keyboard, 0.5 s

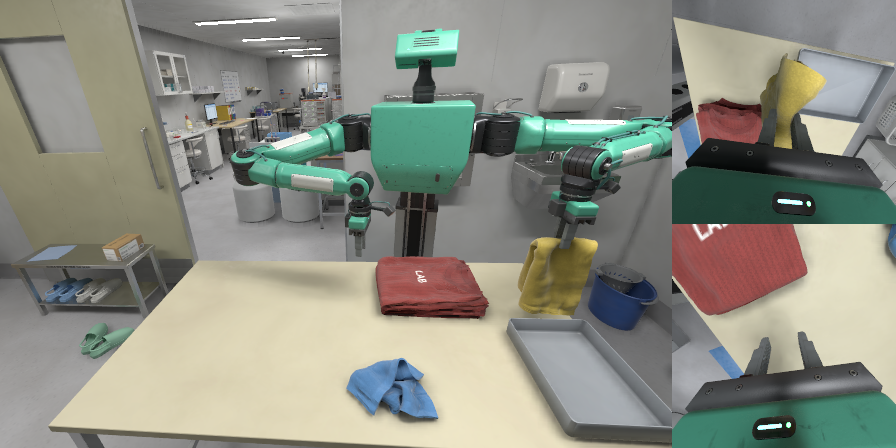R 60 478 846, 0 100 0, -27 0 -96, 41. L 576 397 708, 0 100 0, -8 0 -100, 20. Base. Camera 679, -2 42 91, 100 4 0

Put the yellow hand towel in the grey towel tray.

L> d4 f22 w21 j1 x2
